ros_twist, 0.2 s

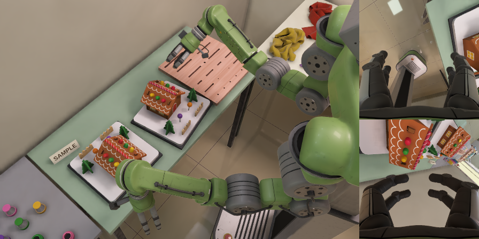R 605 -212 211, 49 61 -62, -27 79 56, 36, tips 18 -26 130, 18 26 130, -18 26 130, -18 -26 131. L 460 337 136, 0 0 -100, 74 -67 0, 126, tips 18 74 147, 18 -74 147, -18 -74 147, -18 74 147. Base. Camera 236 586 1100, 21 -52 -83, -92 -38 0

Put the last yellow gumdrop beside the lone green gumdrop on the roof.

right_twist: {linear: {x: -0.075, y: -0.011, z: 0.116}, angular: {x: -0.07, y: 0.02, z: 0.14}}
right_gripper: {position: 0.037}
right_thumb: {thumb_x: 0.000, thumb_y: 0.000, thumb_z: 0.000}
right_index: {index_x: 0.000, index_y: 0.000, index_z: 0.000}
right_middle: {middle_x: 0.000, middle_y: 0.000, middle_z: 0.000}
right_ring: {ring_x: 0.000, ring_y: 0.000, ring_z: 0.000}
left_twist: {linear: {x: 0.000, y: 0.000, z: 0.000}, angular: {x: 0.00, y: 0.00, z: 0.00}}
left_gripper: {position: 0.126}
left_thumb: {thumb_x: 0.000, thumb_y: 0.000, thumb_z: 0.000}
left_index: {index_x: 0.000, index_y: 0.000, index_z: 0.000}
left_middle: {middle_x: 0.000, middle_y: 0.000, middle_z: 0.000}
left_ring: {ring_x: 0.000, ring_y: 0.000, ring_z: 0.000}
cmd_vel: {linear: {x: 0.000, y: 0.000}, angular: {z: 0.00}}
